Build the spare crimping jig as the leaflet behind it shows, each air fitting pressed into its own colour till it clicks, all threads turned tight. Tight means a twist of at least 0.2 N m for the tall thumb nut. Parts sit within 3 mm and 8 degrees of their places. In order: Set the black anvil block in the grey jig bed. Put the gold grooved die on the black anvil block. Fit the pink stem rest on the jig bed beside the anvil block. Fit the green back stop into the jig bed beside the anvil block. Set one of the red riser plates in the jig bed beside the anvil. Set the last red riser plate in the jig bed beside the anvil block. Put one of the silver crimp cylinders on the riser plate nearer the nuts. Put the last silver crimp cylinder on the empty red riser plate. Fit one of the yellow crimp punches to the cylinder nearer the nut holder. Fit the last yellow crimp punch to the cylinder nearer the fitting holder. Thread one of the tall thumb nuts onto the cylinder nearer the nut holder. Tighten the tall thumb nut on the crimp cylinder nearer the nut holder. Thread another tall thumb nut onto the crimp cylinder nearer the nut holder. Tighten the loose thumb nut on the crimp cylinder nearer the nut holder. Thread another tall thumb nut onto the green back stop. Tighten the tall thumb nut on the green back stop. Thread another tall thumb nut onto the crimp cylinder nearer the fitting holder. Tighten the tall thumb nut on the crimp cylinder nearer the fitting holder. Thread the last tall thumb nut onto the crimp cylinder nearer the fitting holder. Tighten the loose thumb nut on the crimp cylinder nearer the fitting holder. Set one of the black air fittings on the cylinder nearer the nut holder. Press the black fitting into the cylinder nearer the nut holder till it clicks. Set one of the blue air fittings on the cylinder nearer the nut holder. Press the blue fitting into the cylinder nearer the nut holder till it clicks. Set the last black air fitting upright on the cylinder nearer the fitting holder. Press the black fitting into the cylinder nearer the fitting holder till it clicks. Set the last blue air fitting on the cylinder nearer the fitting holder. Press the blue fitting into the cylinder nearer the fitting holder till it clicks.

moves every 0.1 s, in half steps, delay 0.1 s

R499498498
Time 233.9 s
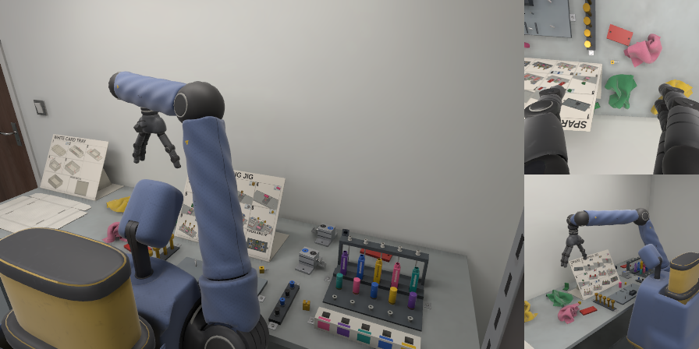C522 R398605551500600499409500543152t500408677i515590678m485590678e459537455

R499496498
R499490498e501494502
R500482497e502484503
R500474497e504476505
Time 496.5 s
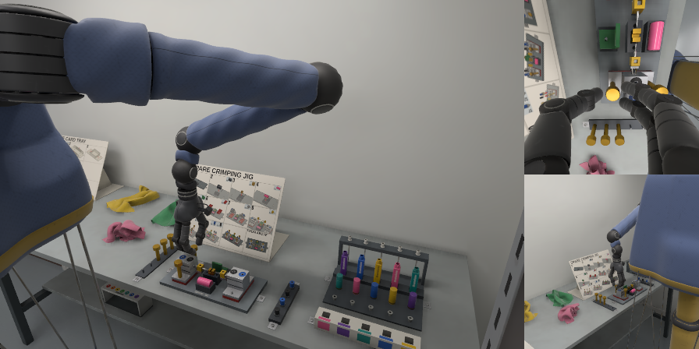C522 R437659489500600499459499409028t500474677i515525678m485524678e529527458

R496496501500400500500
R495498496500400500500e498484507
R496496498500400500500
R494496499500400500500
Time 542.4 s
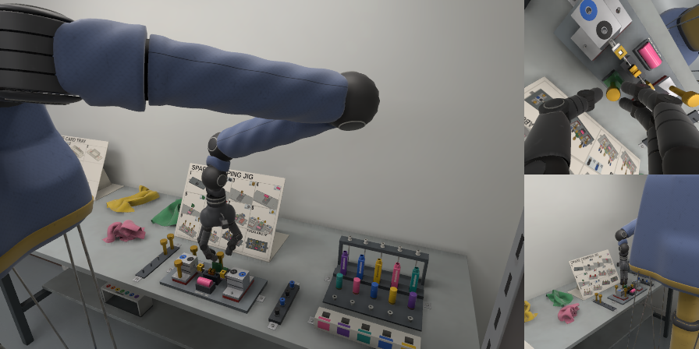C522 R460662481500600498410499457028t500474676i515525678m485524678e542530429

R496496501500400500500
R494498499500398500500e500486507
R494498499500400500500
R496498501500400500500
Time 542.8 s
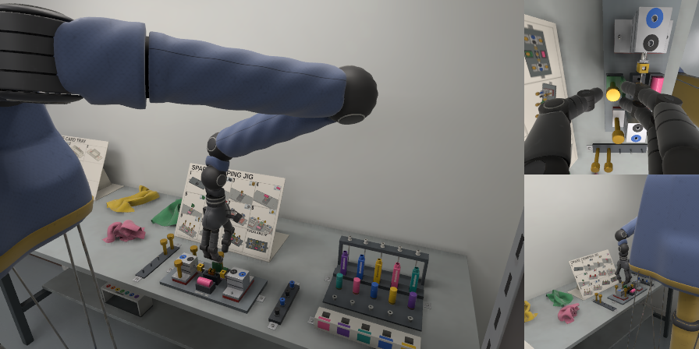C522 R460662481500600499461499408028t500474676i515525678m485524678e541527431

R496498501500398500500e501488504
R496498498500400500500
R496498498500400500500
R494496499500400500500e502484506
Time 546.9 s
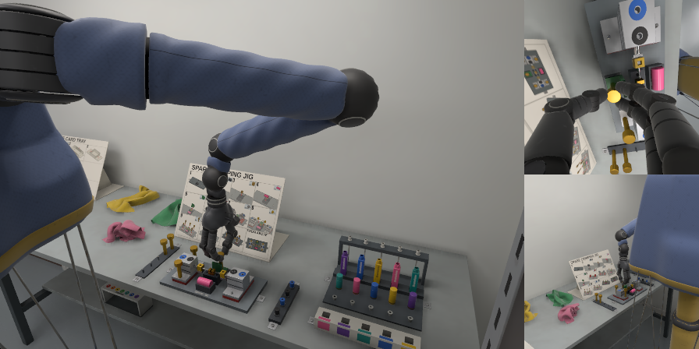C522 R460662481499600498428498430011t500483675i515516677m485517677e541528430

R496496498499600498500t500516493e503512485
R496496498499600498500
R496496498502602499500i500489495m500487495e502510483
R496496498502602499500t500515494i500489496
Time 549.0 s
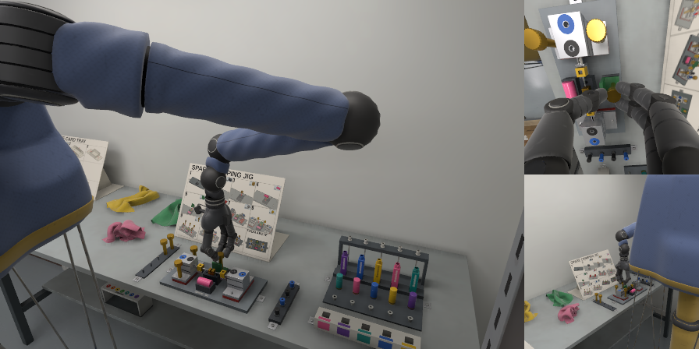C522 R459662480499600498557502582012t500482675i515516677m485517677e541539423

R499494498499484498500t500499500i500501500m500501500
R499494498500470500500t500498500i500502500m500502500
R499496498500454500500t500497500i500503500m500503500e505490496
R500496500500432500500t500497500i500503500m500504500
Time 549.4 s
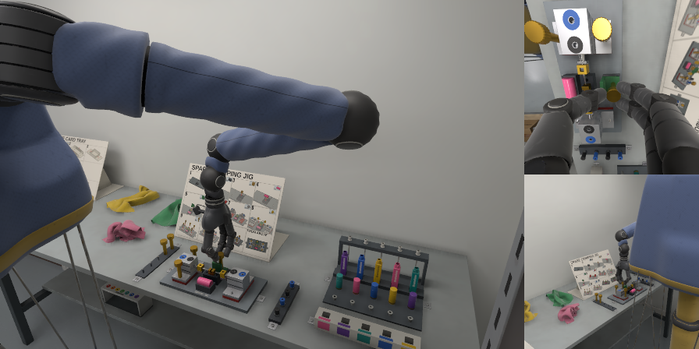C522 R459662480499600498547502588016t500480676i515518678m485519678e541539423

R500496500500412500500t500497500e504488499
R499498498501402502500t500499500
R499498498501400502500t500498500i500503500m500502500e503486498
R499498498500398500500i500503500
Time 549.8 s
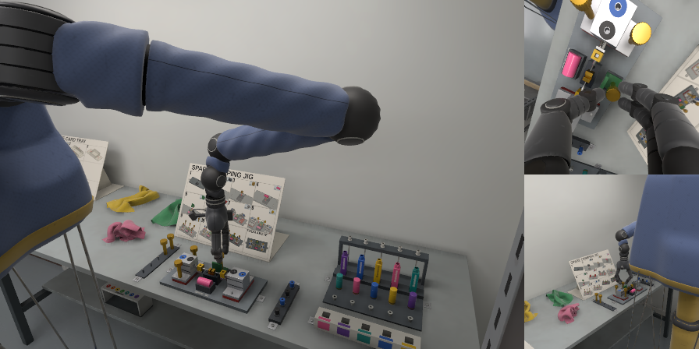C522 R460662480499600498491502600022t500477676i515520678m485522678e541537424

R498496501500398500500t500498500i500503500
R498498501500400500500t500498501i500502500m500501500e502488503
R500498500500400500500
R498496501500400500500
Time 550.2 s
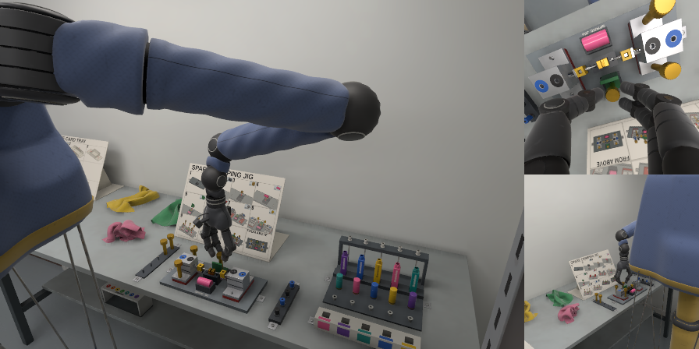C522 R460662480499600498426501568026t500475676i515523678m485524678e542534426

R497496502500400500500e502488503
R497498502500400500500
R497498500500400500500e502486503
R497496500501400502500
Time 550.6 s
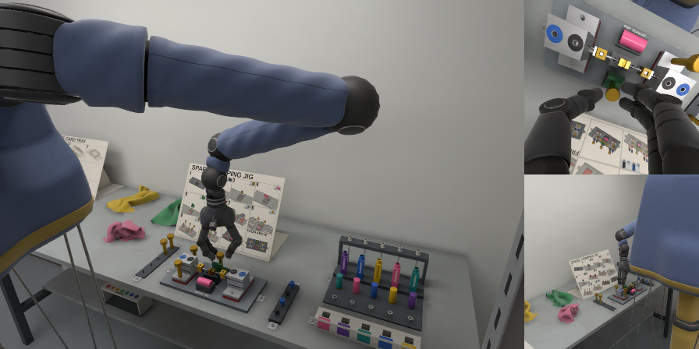C522 R460662481500600498400500502028t500474677i515524678m485524678e541532428

R496496501501400502500e501486502
R496498501500400500500
R497498502500400500500e500484510
R497498500500398500500
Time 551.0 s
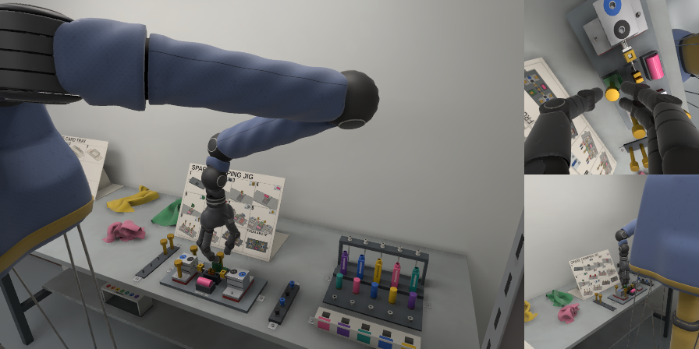C522 R460662481499600499424499435028t500474677i515524678m485524678e541529430

R496496501500398500500
R494496499500400500500e499490506
R494496499500400500500
R494498499500398500500e500486507
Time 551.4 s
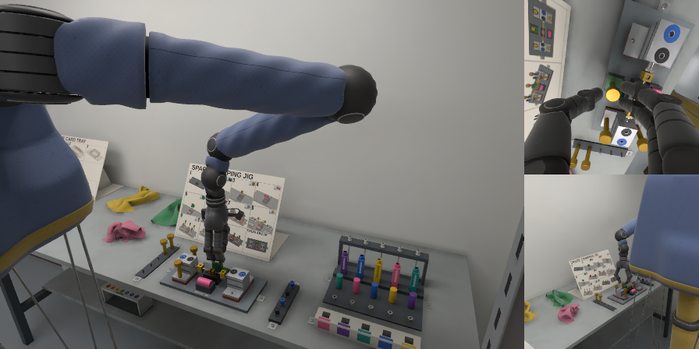C522 R460662481499600498487498401028t500474677i515524678m485524678e541527432

R496498498500398500500
R496498498501400502500e499482506
R496498498501400502500
R496496498500400500500
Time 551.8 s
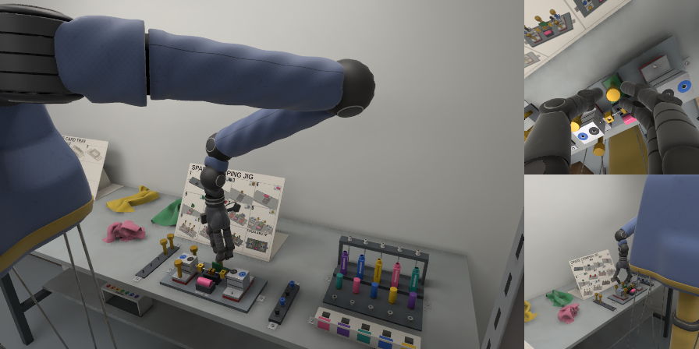C522 R459662481499600498557499418028t500474677i515524678m485524678e541523435

R496496498500400500500
R496498498500400500500e499484508
R498498497500398500500
R498496497500398500500
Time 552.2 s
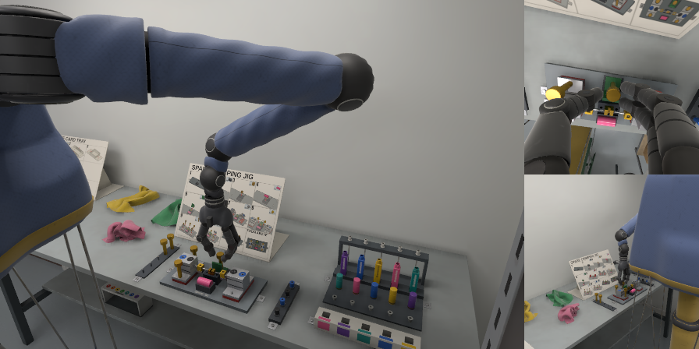C522 R459662481500600499597500476028t500474677i515524678m485524678e540521437

R498496497498400501500e502482503
R498498497498400501500
R498498497500424500500
R496498498500464500500
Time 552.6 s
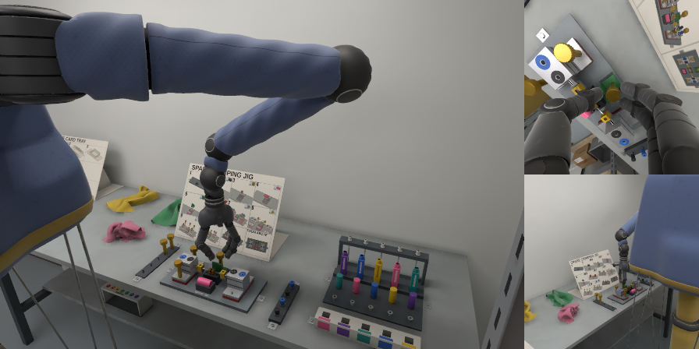C522 R459662481500600498588501548028t500474677i515524678m485524678e539517440

hold
hold
Rt500501500
R497498500500502500500t500505500i500496500m500495500
R496498498500504500500
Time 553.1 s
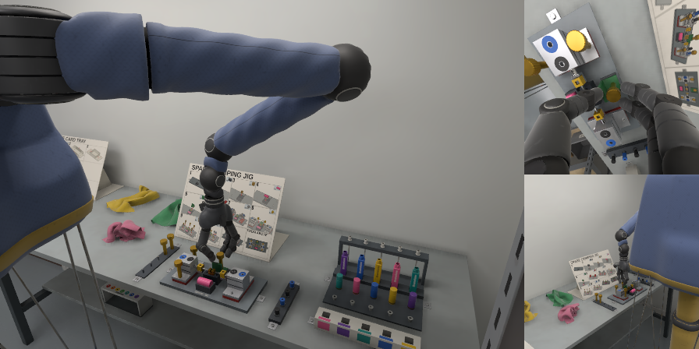C522 R459662480500600498579502561027t500474677i515524678m485524678e539517440

R498498497500510500500t500505500i500496500
R497496500502516499500t500501500i500499500m500499500
R497496500502536499500t500508497i500495498m500494498
R496498501500558500500t500518492i500487495m500486495e506506488
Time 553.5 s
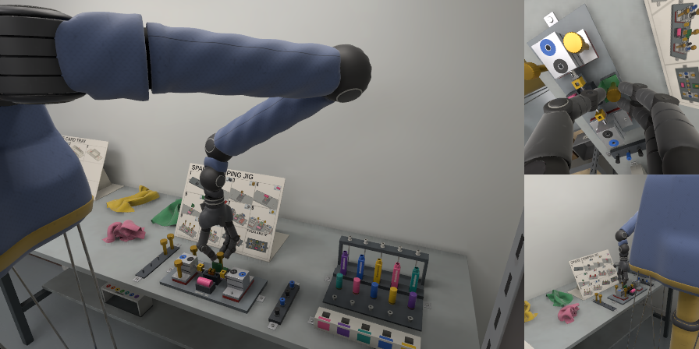C522 R459662480500600498583501556018t500479677i515520678m485520678e540517439

R496498501500578500500t500520491i500485495m500484494
R497498502500592500500t500520491i500485495m500483494
R498496501500598500500t500521490i500484494m500482493e504514482
R498496501500600500500t500521490
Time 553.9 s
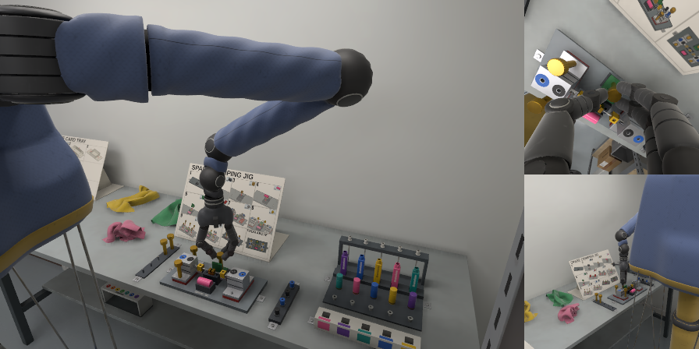C522 R459662481499600498600501507012t500483675i515517677m485518677e540520438

R498496501499600498500t500520491i500485495
R498496501499600498500t500519492i500486495m500484494e505516484
R498496501500600500500t500518492i500487495m500485494
R500496500502600499500t500517493i500488496m500486495e503508485
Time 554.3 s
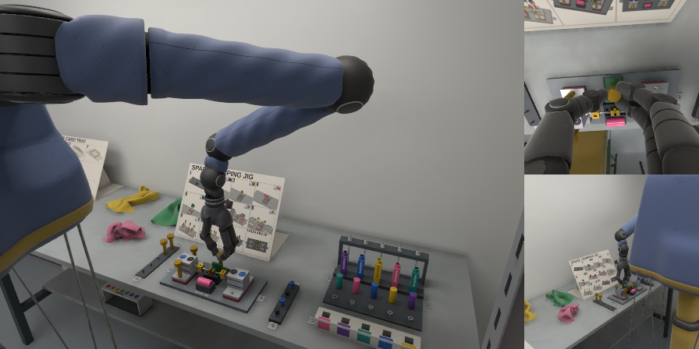C522 R459662481499600498579499439012t500483675i515516677m485518677e540523436

R499498498500600500500t500516493i500489496
R499498498499600498500t500515493i500490496m500487495
R499496498499600498500t500514494m500488496
R499498498500600500500i500491496e502512483
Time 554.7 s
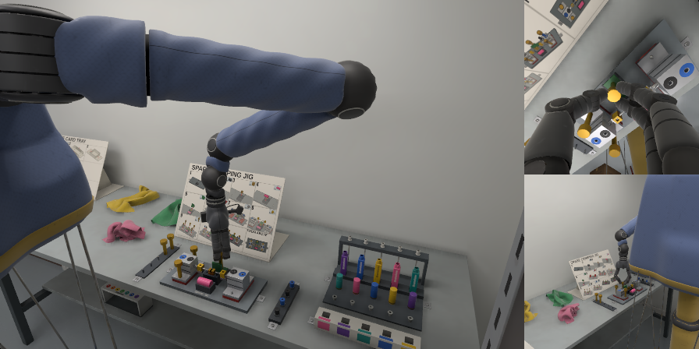C522 R460662482499600498519499402012t500483675i515517677m485518677e541525433

R499498498500600500500t500513495i500491497m500489496
R498496497500600500500
R498496497499600498500e502516483
R498498497499600498500
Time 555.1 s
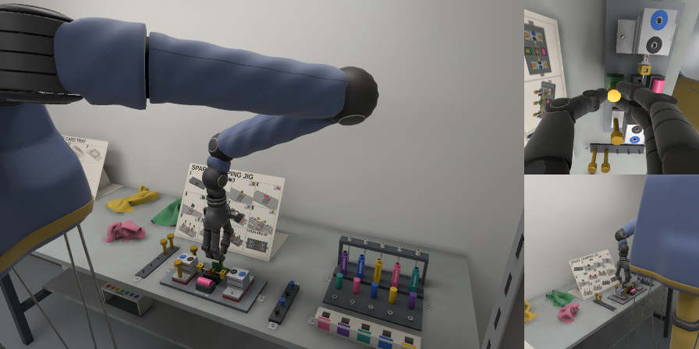C522 R460662482499600498449498414012t500482676i515517677m485518677e541528430

R498498497499600498500t500512495i500492497m500490496e505510484
R498498497502600499500
R498498497502600499500m500491497e503506485
R496498495500600500500t500511496
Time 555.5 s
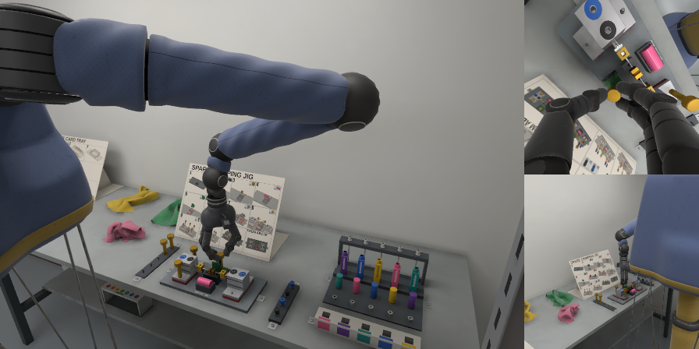C522 R460662481499600498405499470012t500482676i515517677m485518677e542531428

R496498498500600500500i500493498
R496498498500600500500
R495498496499600498500e501512489
R496498498499600498500
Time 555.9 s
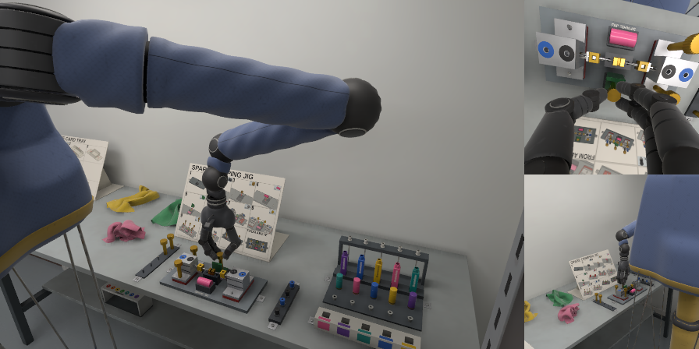C522 R460662480499600499409500541013t500482676i515517677m485518677e542533425

R494498499500600500500t500510496i500494497m500492497e501506489
R494498499500602500500t500509496
R494498499500602500500i500495498
R494498499499600498500
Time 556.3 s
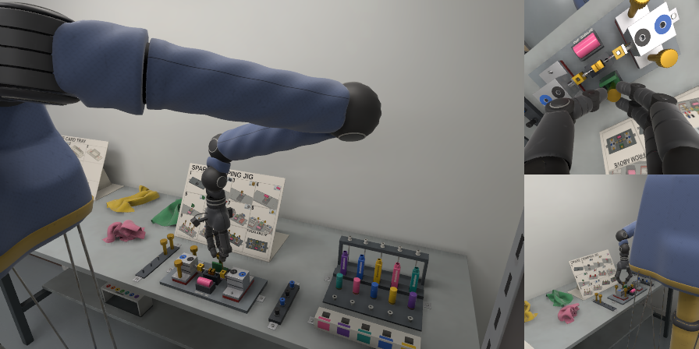C522 R460662480499600498459501591013t500482676i515517677m485518677e542535424

R494498499499600498500t500513495i500492497m500490496e501508492
R496498501502600499500t500514494i500491496m500489496
R496496501502596499500
R497496500500566500500t500515494i500491497m500489496
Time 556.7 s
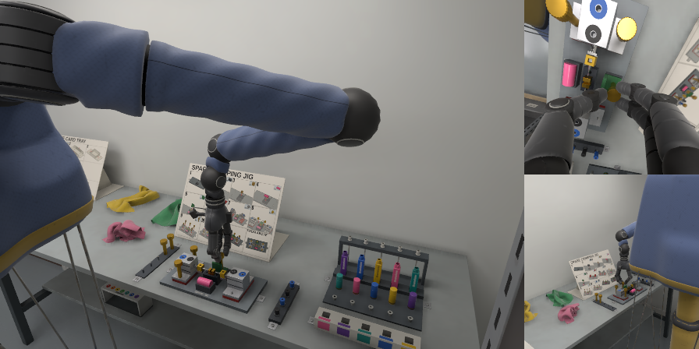C522 R459662480499600498530502595012t500482676i515516677m485518677e541538423

R497498500500528500500t500516494i500490497m500488496
hold
hold
R500496500500492500500t500512495i500492497m500490496
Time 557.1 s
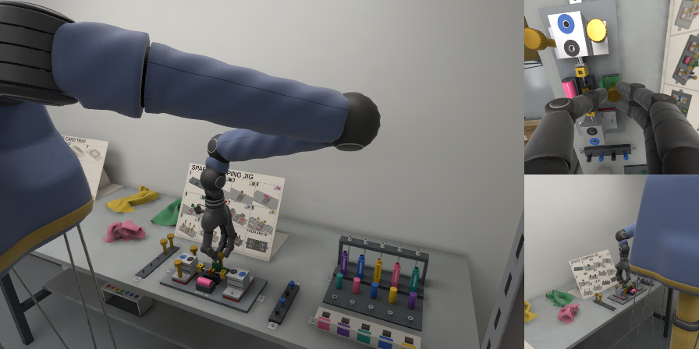C522 R459662480499600499557502582012t500482676i515516677m485518677e541539422

R500496500500484500500t500505498i500496499m500496499e503490498
R500496500500468500500t500499500i500501500m500501500
R500496500500450500500t500498500i500502500m500502500
R500496500500428500500t500498500i500503500m500504500
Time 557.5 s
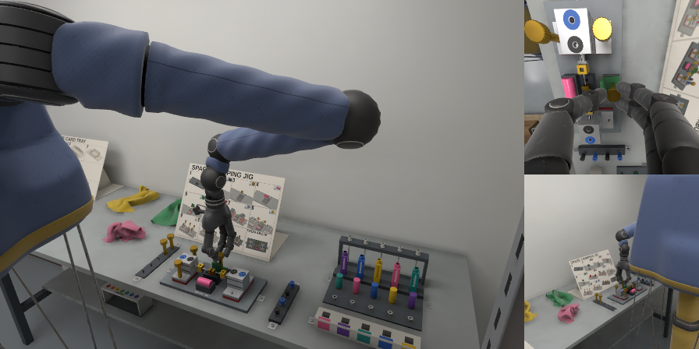C522 R459662480499600499547502589014t500481676i515517677m485518678e541538423

R499496498500410500500t500497500i500504500m500504500e504488499
R499498498500400500500t500497499i500504500m500504500
R500498500500400500500m500502500e502486503
R500498500500400500500t500498500i500502500m500502500
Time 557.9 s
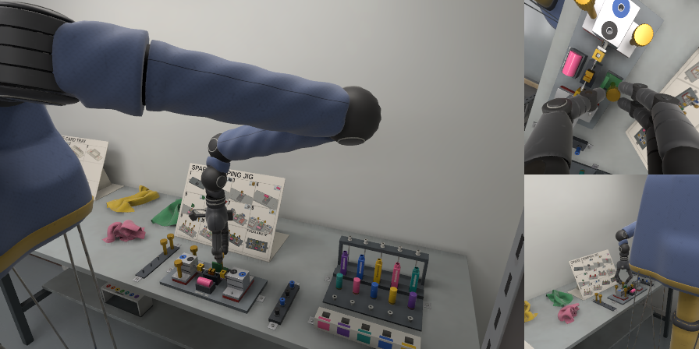C522 R459662480499600498488502599021t500477676i515521677m485522678e542537424

R500496500500398500500t500498500i500502500
R497496500500398500500t500498501e504490499
R498496501500398500500i500502501e504484505
R498498501500400500500
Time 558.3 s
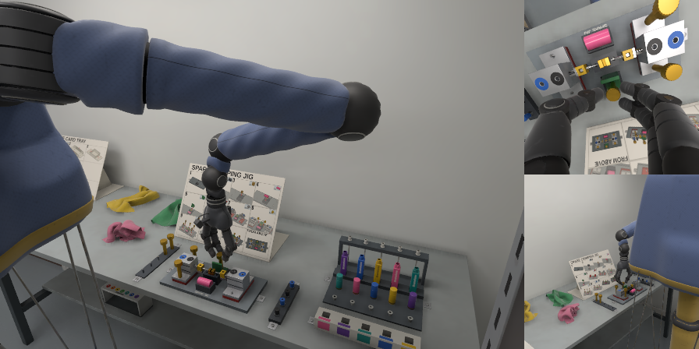C522 R460662480499600498424501565026t500475676i515523677m485524678e542534425

R497498502501402502500e501488502
R496498501501400502500
R497496500500400500500e502484506
R497496502500400500500
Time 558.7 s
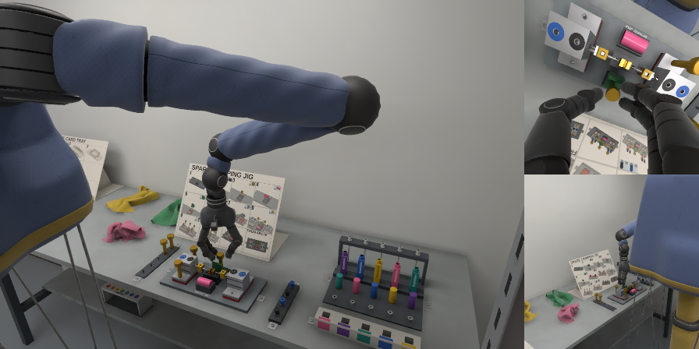C522 R460662481499600498400499498028t500474677i515525678m485524678e542532427

R497498502500400500500
R496498501500400500500e504488502
R496496501500400500500
R496496501500398500500e502486506
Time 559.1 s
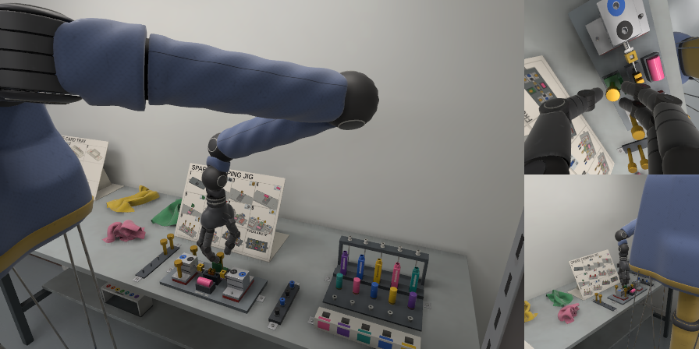C522 R460662481499600498426498433028t500474677i515525678m485524678e541529430

R494498499501398502500
R494498499501400502500e501488502
R496498498500400500500
R496496501502400499500e500482510
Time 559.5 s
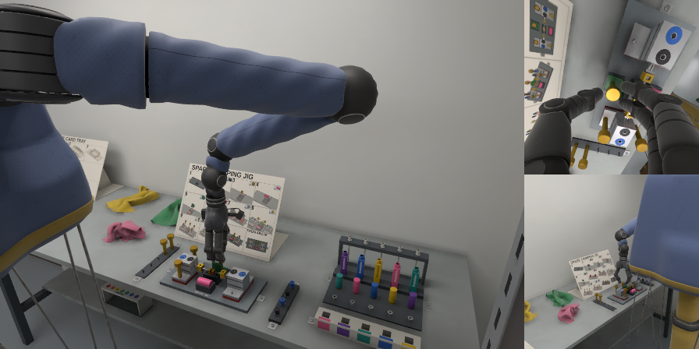C522 R459662481499600498491498400028t500474677i515525678m485524678e541527432

R494498499500400500500
R496498498500400500500
R498498497500400500500e502484503
R496496495501400502500
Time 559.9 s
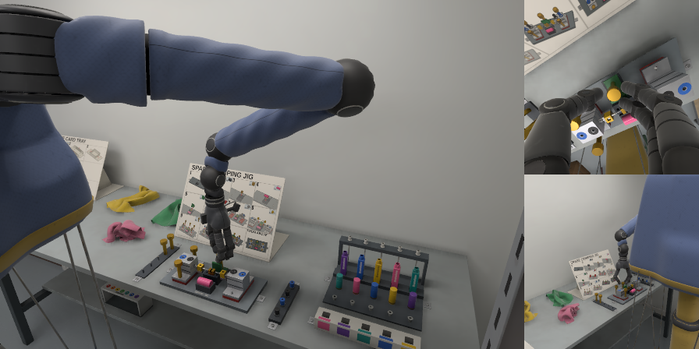C522 R459662482500600498560499420028t500474677i515525678m485524678e541524435

R495496496501400502500
R496498498500400500500e501488504
R496498498500400500500
R496496498500400500500e502480506
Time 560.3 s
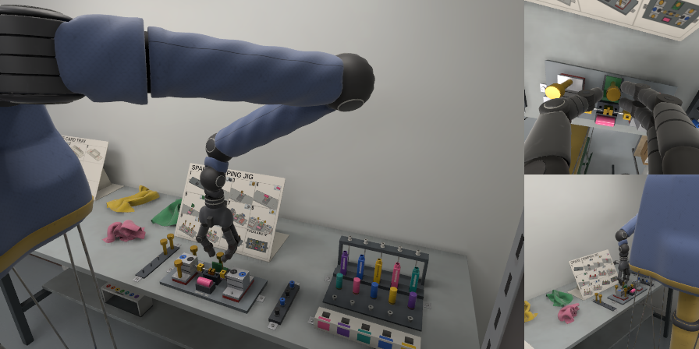C522 R459662481499600499598500480028t500474677i515525678m485524678e540521437

R498498497500400500500
R499496498500402500500
R499498496500432500500
R498496497500472500500
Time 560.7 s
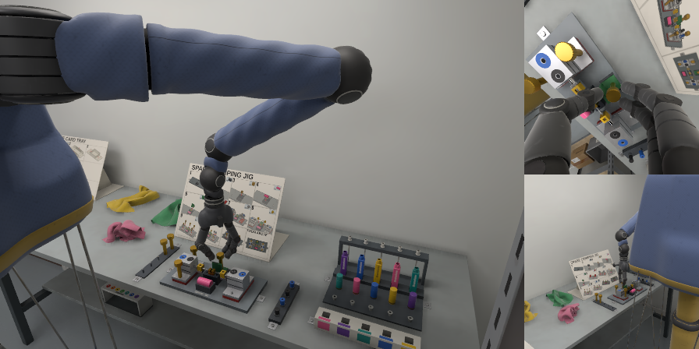C522 R459662481500600499586501550028t500474677i515525678m485524678e540518439

hold
R497498500
Rt500503500i500497500m500498500
R496498501500502500500t500505500i500494500m500496500
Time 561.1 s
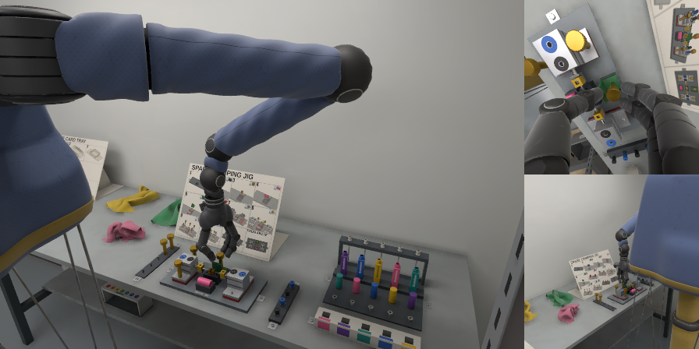C522 R459662480499600499579501561028t500474677i515525678m485524678e540517439

R494498499500504500500t500505500
R496498498500508500500t500505500i500495500m500496500
R497498500500512500500t500502499i500498499m500499500
R497498500500530500500t500510496i500492497m500492498e502498496
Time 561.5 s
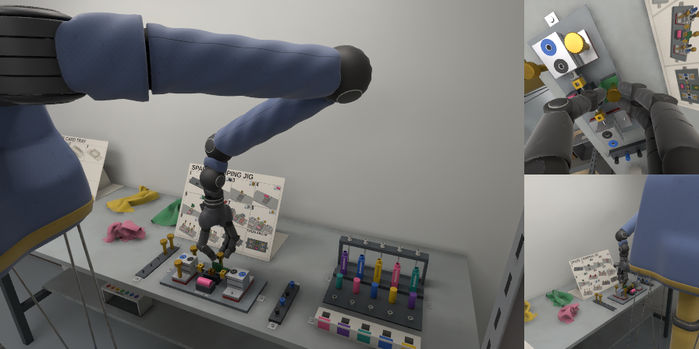C522 R459662480499600498582501557017t500480677i515519678m485521678e540517439

R496498501500554500500t500514494i500489496m500489496
R497496502500576500500t500509496i500493497m500492497
R497496502499592498500t500511495i500491496m500490496
R497496502499598498500t500513495i500490497m500489496
